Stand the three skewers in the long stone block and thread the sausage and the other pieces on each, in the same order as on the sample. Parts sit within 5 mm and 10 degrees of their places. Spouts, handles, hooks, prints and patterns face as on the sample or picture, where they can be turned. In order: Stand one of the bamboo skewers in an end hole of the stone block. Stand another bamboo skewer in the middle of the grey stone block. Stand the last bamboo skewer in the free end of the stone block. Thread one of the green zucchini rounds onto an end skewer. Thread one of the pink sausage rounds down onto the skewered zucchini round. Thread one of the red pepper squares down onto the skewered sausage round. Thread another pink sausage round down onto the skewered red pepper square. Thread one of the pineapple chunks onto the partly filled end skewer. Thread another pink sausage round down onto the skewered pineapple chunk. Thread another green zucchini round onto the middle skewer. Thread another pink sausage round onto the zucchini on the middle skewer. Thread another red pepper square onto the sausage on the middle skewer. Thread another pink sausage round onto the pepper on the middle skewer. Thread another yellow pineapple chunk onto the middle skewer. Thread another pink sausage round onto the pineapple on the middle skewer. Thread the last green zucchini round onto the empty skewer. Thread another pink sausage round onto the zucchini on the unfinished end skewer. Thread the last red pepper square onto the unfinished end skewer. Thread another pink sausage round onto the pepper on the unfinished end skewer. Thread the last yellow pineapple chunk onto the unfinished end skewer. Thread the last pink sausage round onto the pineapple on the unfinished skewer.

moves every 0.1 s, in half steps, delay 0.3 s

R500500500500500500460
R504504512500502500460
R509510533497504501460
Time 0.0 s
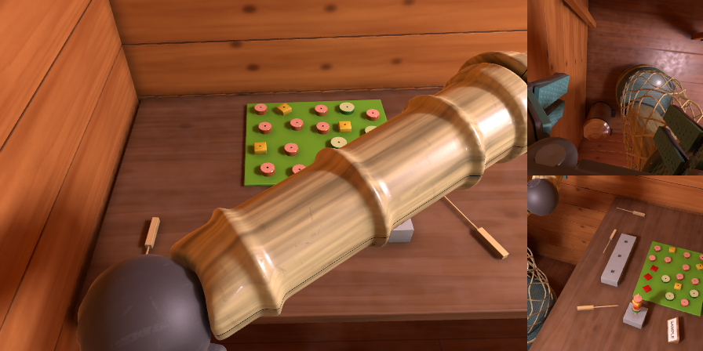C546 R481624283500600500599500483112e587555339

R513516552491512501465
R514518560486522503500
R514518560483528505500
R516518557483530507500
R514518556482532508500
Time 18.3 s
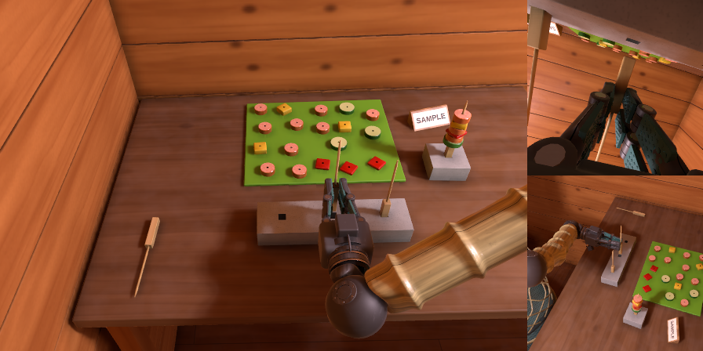C546 R530651383499508600400500499013e634588346

R500512500
R500512500
R500512500
R500510500
R500506500
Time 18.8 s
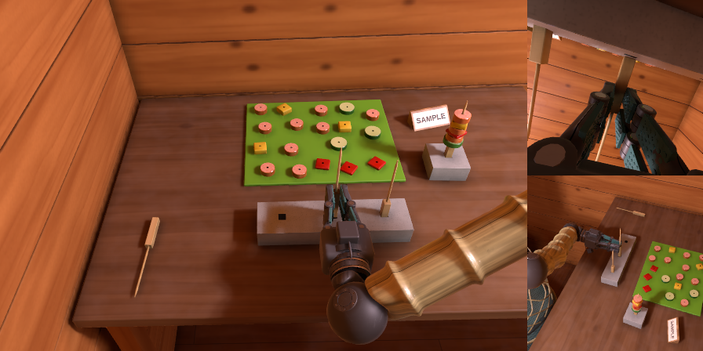C546 R530655382499508600400500499013e634591346

hold
hold
hold
R500516500
R500532500
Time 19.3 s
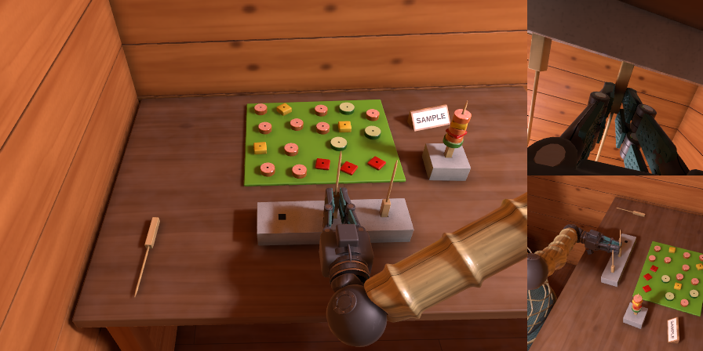C546 R530656382499508600400500499013e633592346

R501532498
R500522500500500500516
R500510500
hold
hold
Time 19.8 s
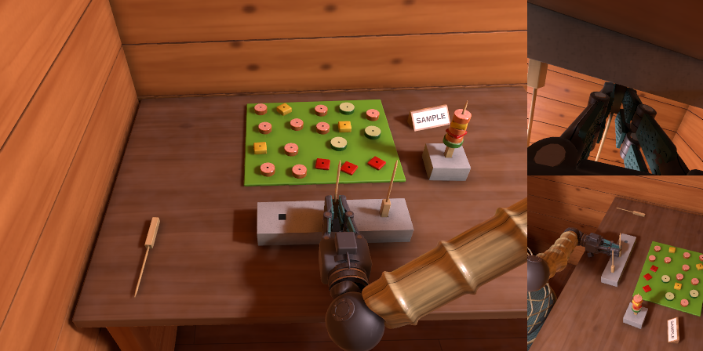C546 R530662382499508600400500499014e632596346

hold
hold
hold
hold
hold
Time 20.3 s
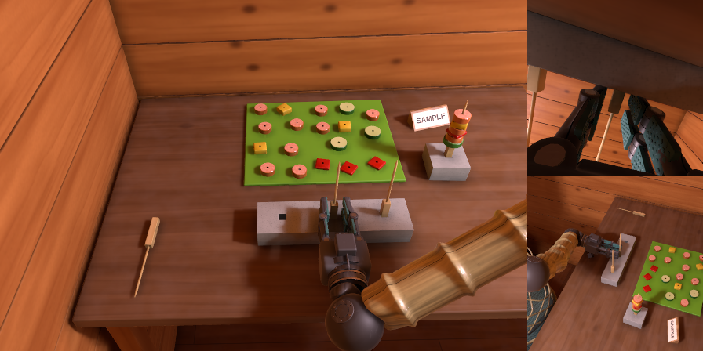C546 R530663382499508600400500499029e632596346

hold
hold
hold
R499488478
R500476458498500499530e497484501
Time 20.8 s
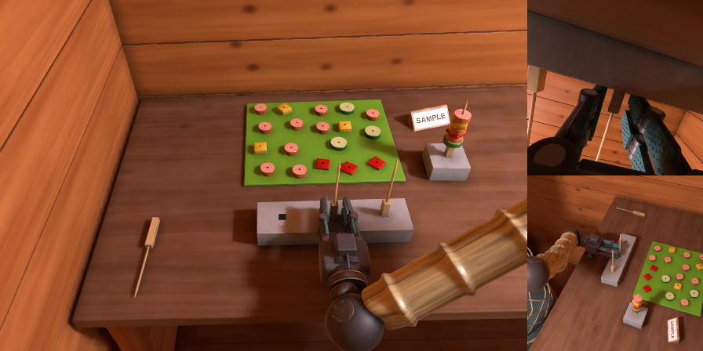C546 R530662382499508600400500499029e632596346

R503470450492502499500
R504470455483504500500
R505470463472506501500
R506470472466508500500
R506470477465508502500
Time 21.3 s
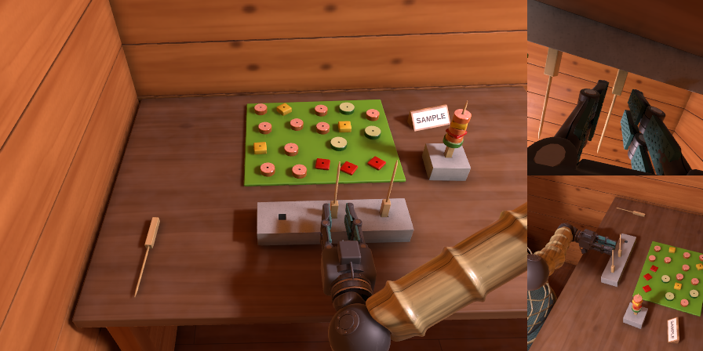C546 R531657372500515599400500500030e634594346

R509470480463508502500
R512468483463508502500
R512466485465508502500
R511464487464508504500
R513464492463508504500e525466496
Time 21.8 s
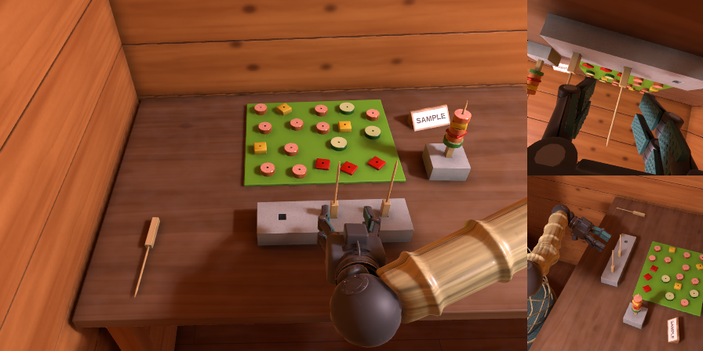C546 R533648366506548588400500507060e643592345

R513466492464508504500
R514466490466508505500
R514478490471506504500
R513492494480506503500e508424495
R507512498487504502500e503432497
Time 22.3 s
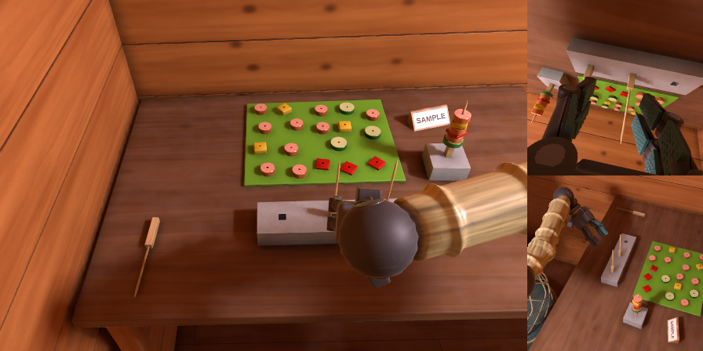C546 R537639363509574566401500515060e650588343

R501520498494502500500
R501520498
R501508503
hold
hold
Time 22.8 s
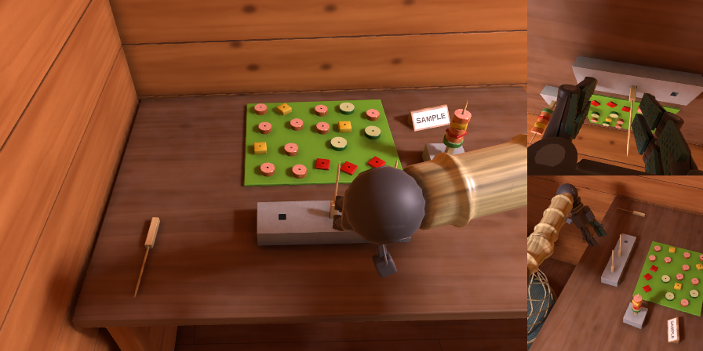C546 R538641362510582557402500518060e651581343

B500500501
B503500507
B508500520
B512500534
R497502503498500499500 B517501546
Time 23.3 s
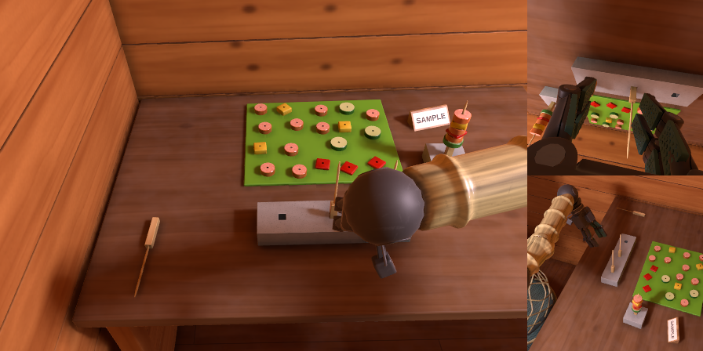C546 R537641362510582557401500517060e650581344

R496500499 B521501557
B524501564
B526502569
B527502573
B527502571
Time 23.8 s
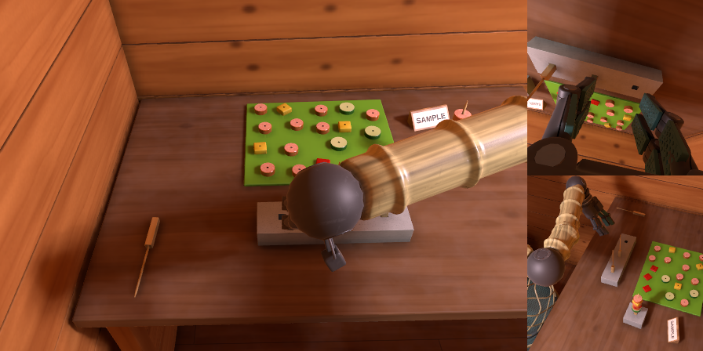C546 R510641365499582557400500498060e624581368

R498500499 B526502567
B523501561
B519501551
R503498499 B516501542
B511501529
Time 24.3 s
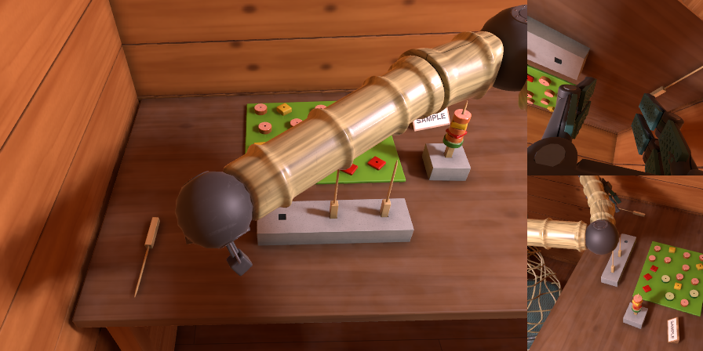C546 R471641360484582555404500472060e581581393

B506500515
R504498499
hold
hold
hold
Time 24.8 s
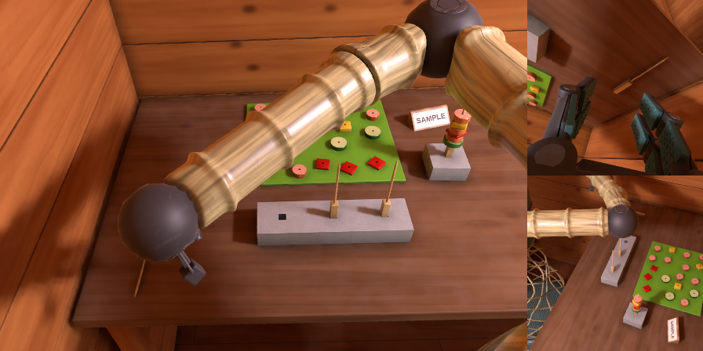C546 R458641356479582553407500463060e564581399

R488506510502504501500
R477512523506508502500
R465516532509516503500
R457518538513524505500
R454516539516526504500e439472474
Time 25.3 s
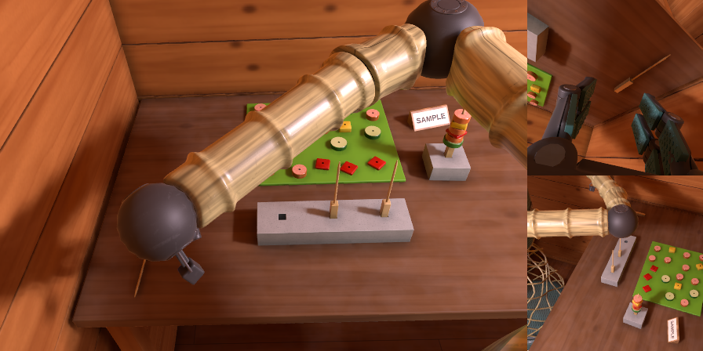C546 R456642359480581555406500466060e563582399

R455516541518526504500e433454467
R455516541518526504500e429454462
R459522538518526502500e433472463
R466528530516524502500e438492465
R476534519510518502500e448494468
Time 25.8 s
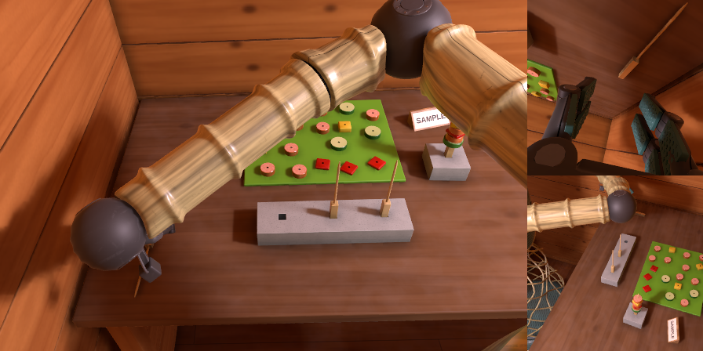C546 R444648370493571570401500490060e546575391

R490534511506510500500e464488476
R499526504e479492486
R501516498502500501500
hold
hold
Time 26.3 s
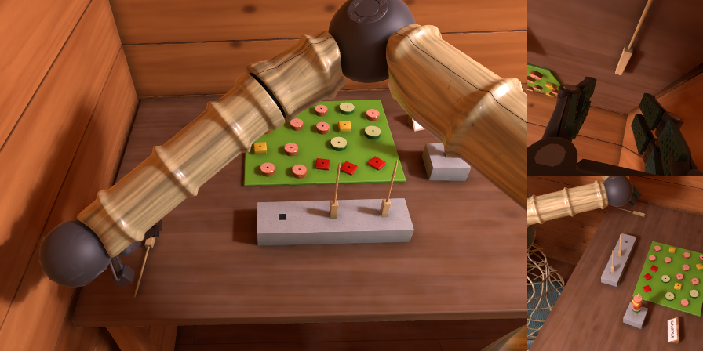C546 R439656375504564577400501504060e534572384

hold
R501522504500500500476
R501544509
R499556508
R499556504
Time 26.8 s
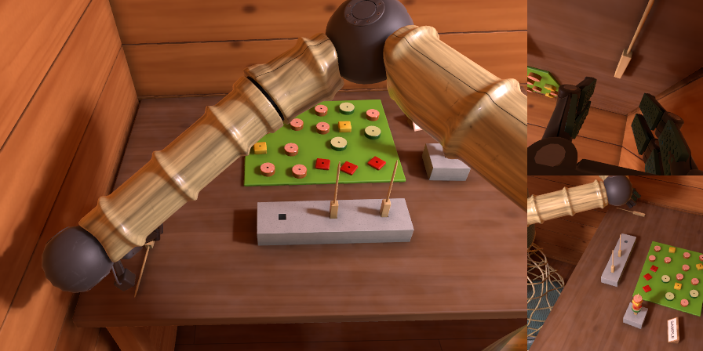C546 R439659375503564577400500504058e534574384

R501544503
R502528501
R500512500
hold
hold
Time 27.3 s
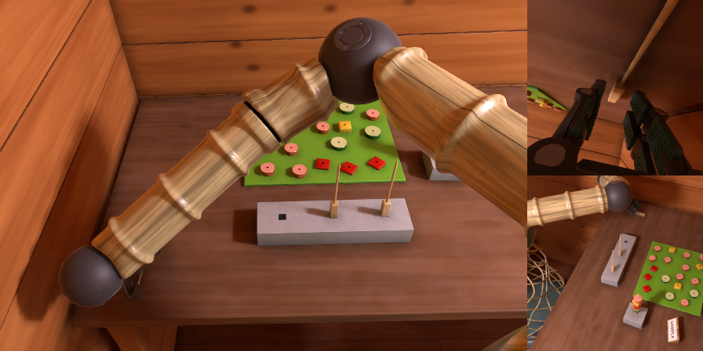C546 R439671377503564577400500504036e532581384

R500500500500500500464
R502500501
hold
hold
R500496500
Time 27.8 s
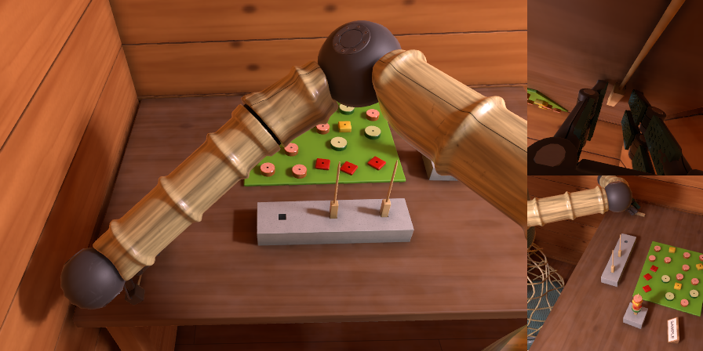C546 R439672377503564577400500504013e532582384

R500476500
R503456499500498500500
R513452500498490499500
R520460503498480499500
R521470506500470500500
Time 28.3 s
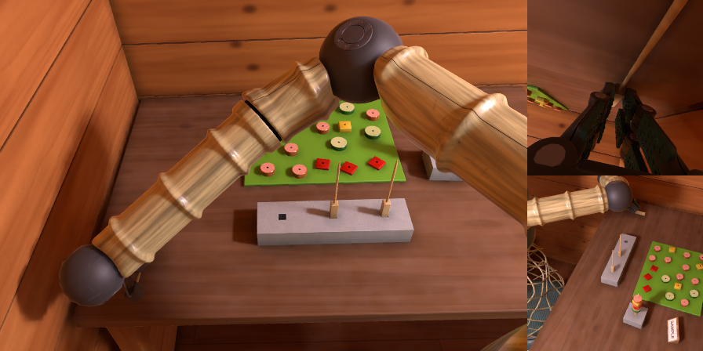C546 R439667377503564577400500504013e533578384

R521478506498464499500
R521484506496464499500
R522488504496464499500
R520488503496464499500
R520488503494464498500
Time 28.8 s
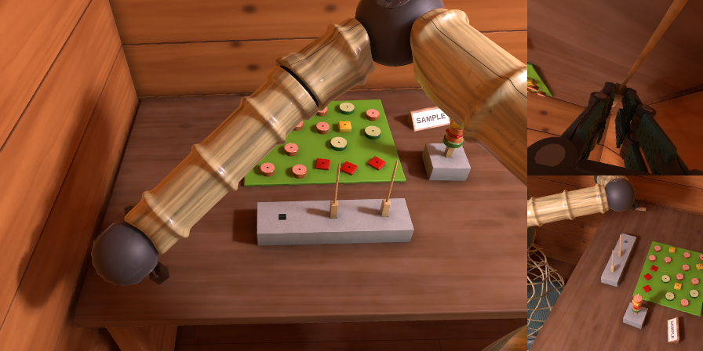C546 R445659378482565574403501476013e548568391

R524488504492464497500
R526490505491464495500
R526490505489464494500
R524488504489466494500
R524488504490466492500
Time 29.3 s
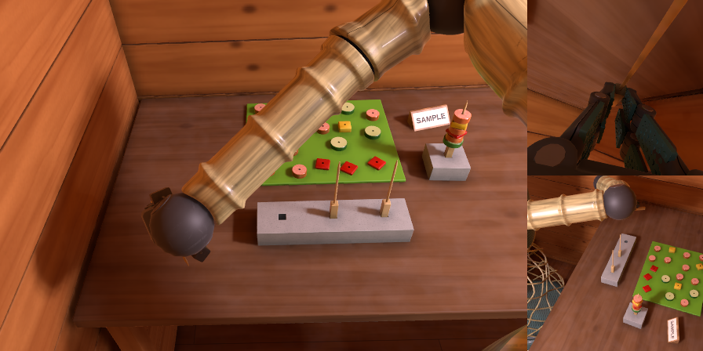C546 R451656379460570560417501444013e567561397

R526490505489466490500
R528490504488468487500
R530490505488468485500
R530490505490470481500
R530490505490470480500
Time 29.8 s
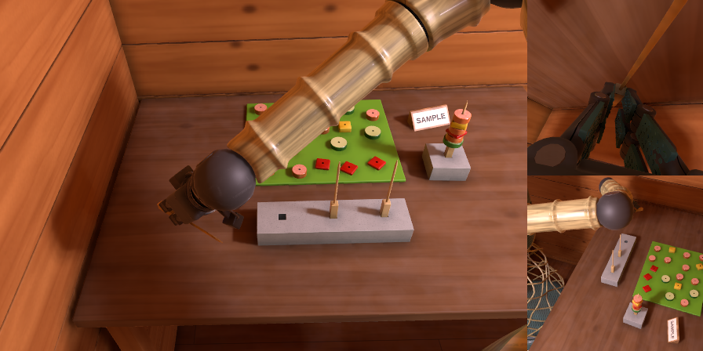C546 R459653380451579537439500420013e586553399

R530490505489472477500
R532490505489474477500
R531490507490476475500
R532490505491478471500
R532492505492478469500
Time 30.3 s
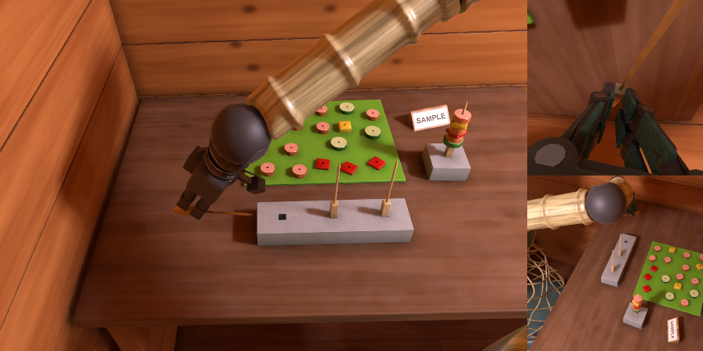C546 R467651381459590516464500407013e593539396

R533492503492480469500
R532492505493482468500
R532492505496484464500
R530492505496486464500
R530492505496488463500
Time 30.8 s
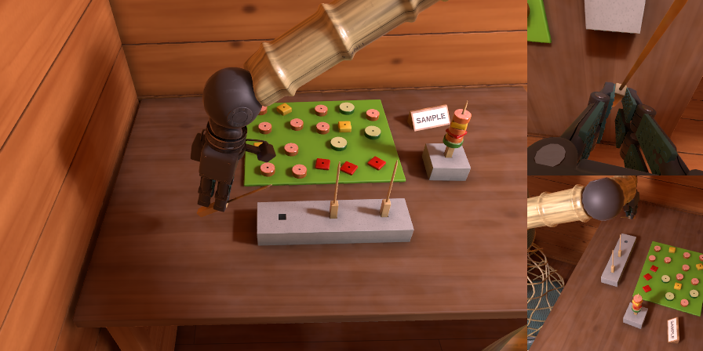C546 R476648382483598502484500401013e593537395

R532494505498490463500
R532494505499490461500
R530492506499492461500
R528492506501494462500
R528494504502494460500
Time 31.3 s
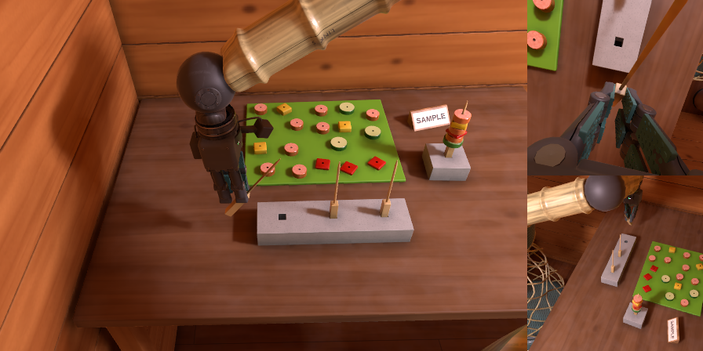C546 R485646384516599499495499400013e583535392

R528496504502496460500
R530496505501496462500
R532498505501498462500
R531504507503500467500
R530514506502498475500
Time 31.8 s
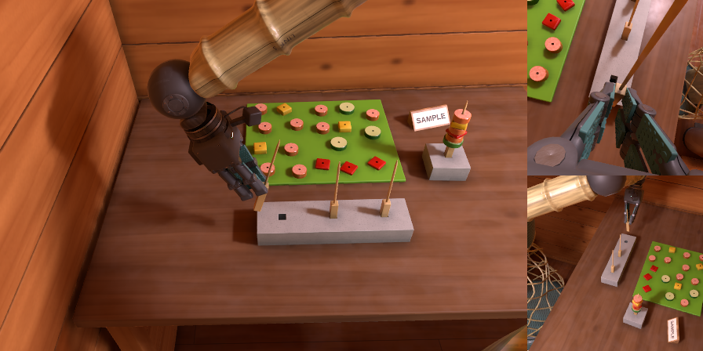C546 R493644385549587500501499400013e570533388

R518522502501498485500
R508526501
R502518501
hold
hold
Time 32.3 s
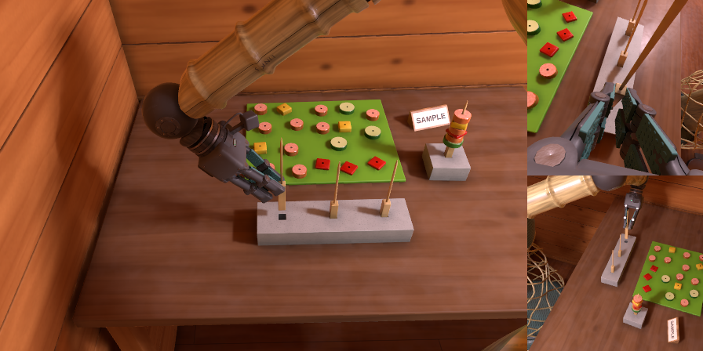C546 R500649387564577501502500400013e562537387

R500500500
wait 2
R499506497
R499512496
R499514497
R500514500
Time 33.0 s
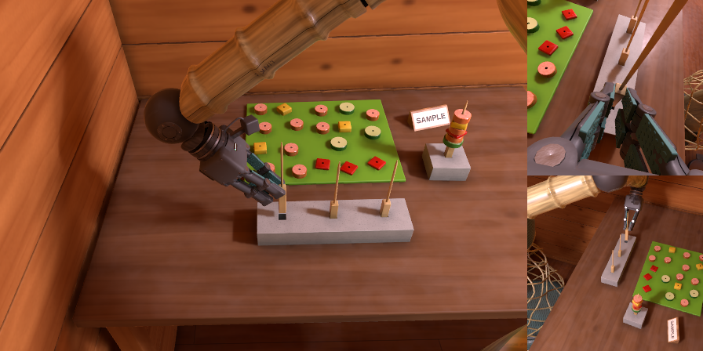C546 R499650387564577501502500400013e562537388

R500512500
R500512500
R500512500
R500510500
hold
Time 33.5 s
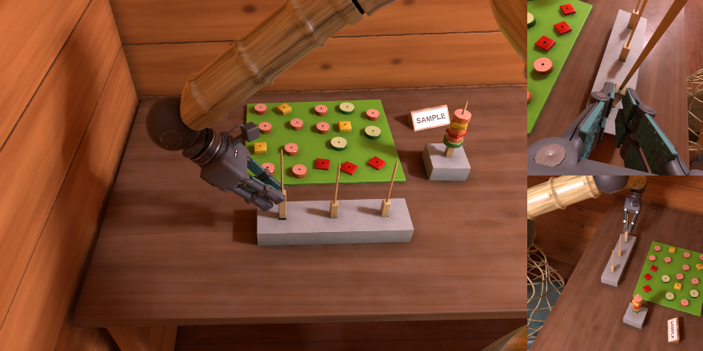C546 R499653386564577501502500400013e561540388

hold
R499500497
hold
R500500500
hold
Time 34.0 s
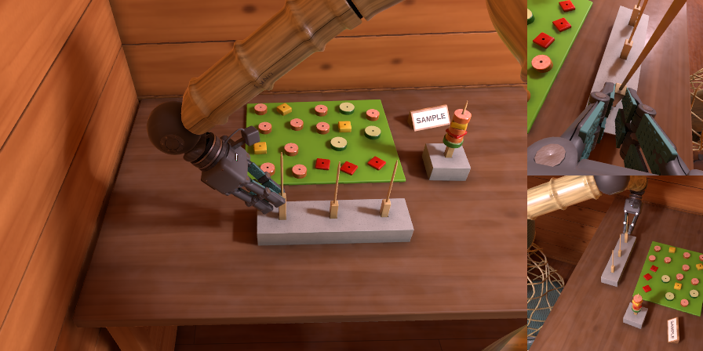C546 R499655386564577501502500400013e560541388

R500510500
R501526498
R500532500
R500526500
R500514500500500500517
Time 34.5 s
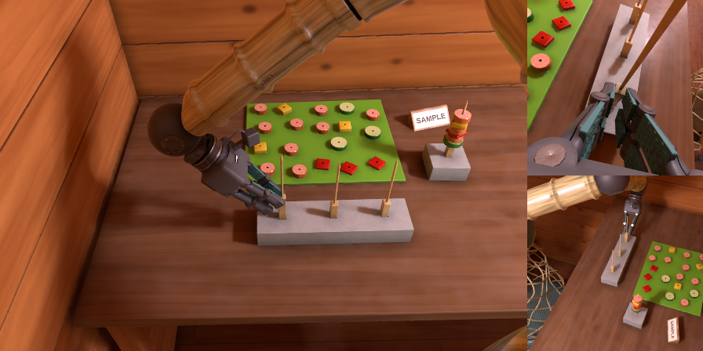C546 R499658386564577501502500400013e559542389

hold
hold
hold
hold
hold
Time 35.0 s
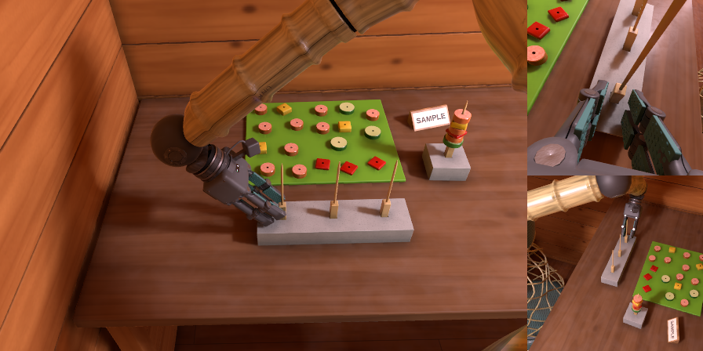C546 R499662386564577501502500400030e558545389

R477488498
R455474501500500500519
R439466510501496503500
R434464523501490504500
R450472544499480508500
R469486563500472513500
R486494574499466515500
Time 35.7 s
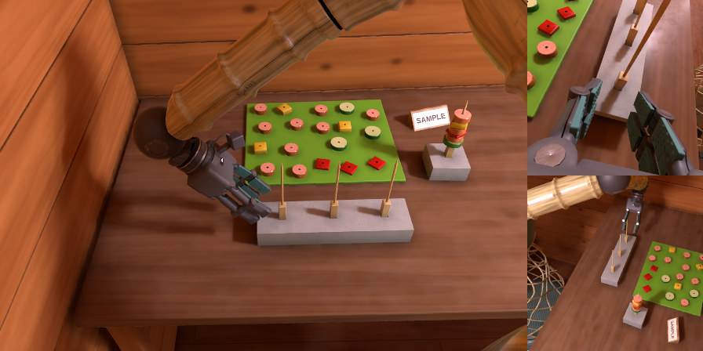C546 R489656388563577502504500400049e552544386

R496498575496464516500
R508500571496464516500
R519500571495464515500
R529498568495466515500
R536498566495466515500
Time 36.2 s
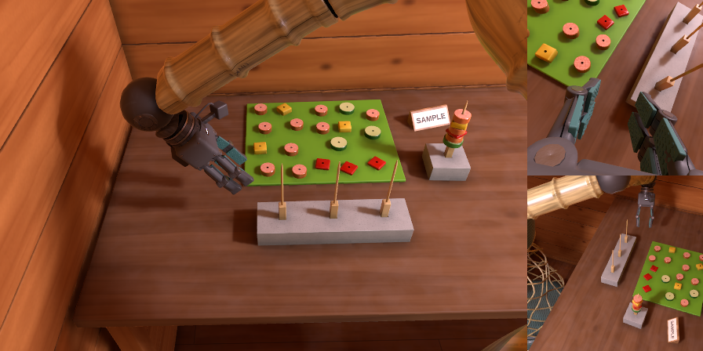C546 R483653406551585516531500405049e559543389

R540498561493464512500
R542498560491464512500
R544500556490466511500
R546500555490466511500
R549500554490466511500
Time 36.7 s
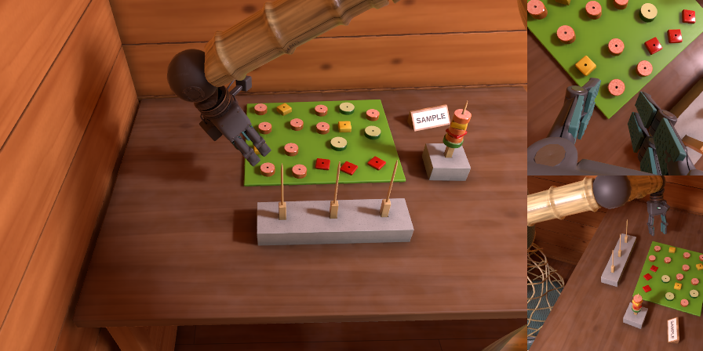C546 R492653424532592525561500421049e581543395

R552498551488466510500
R553498549487466508500
R556500546487466508500
R558500540487466508500
R562500535487466506500
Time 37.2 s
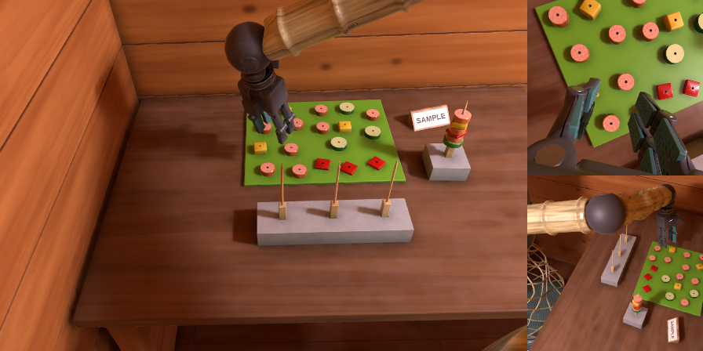C546 R505653439514597521584500445049e605547399

R566498528486464503500
R568498518486466503500
R571500509486466503500
R574504501485466501500
R569514497487474500500
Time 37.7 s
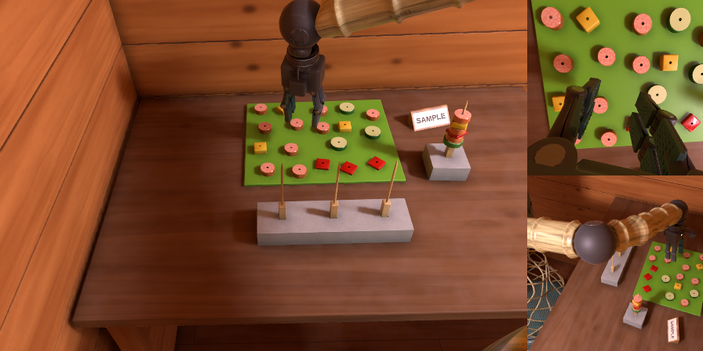C546 R522653449503599511597500476049e627554399

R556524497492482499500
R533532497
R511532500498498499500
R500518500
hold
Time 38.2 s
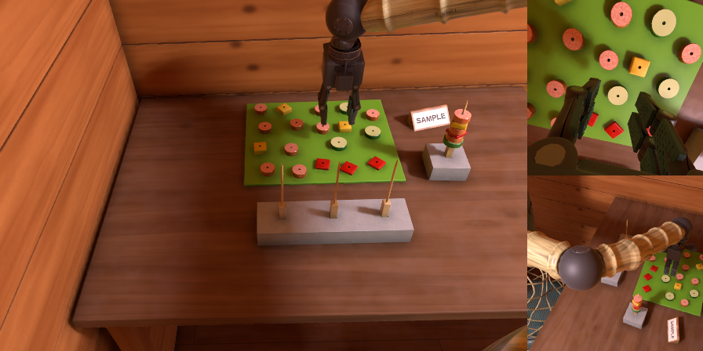C546 R540656449500600501600500500049e641559397

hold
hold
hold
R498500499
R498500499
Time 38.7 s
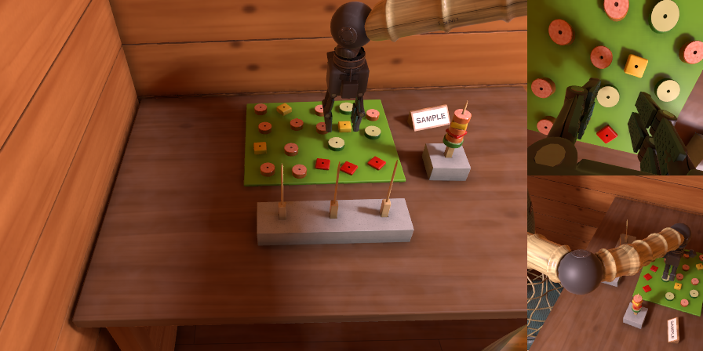C546 R541660449500600500600500500049e641560397

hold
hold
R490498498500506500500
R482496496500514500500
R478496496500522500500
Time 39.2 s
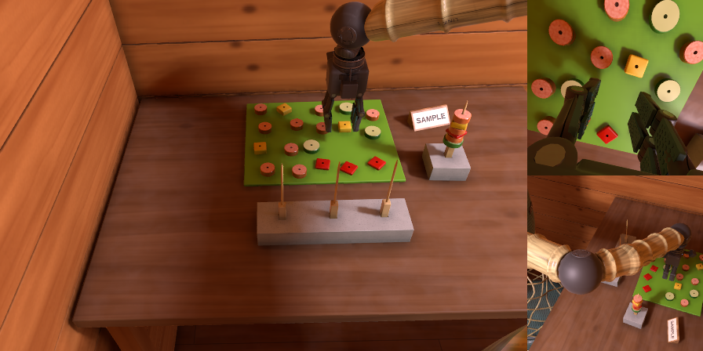C546 R541660449500600500600500500049e641560397

R478496496500528500500
R477496494500532500500
R477496494500534500500
R476496496500534500500
R476496496500532500500
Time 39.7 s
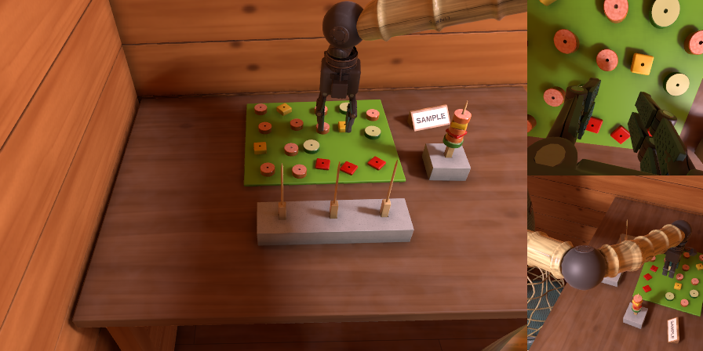C546 R536659448500600500598500481049e636559398

R476496496500532500500
R478498496500532500500
R480498497502530501500
R482500496502526501500
R487504495499518502500
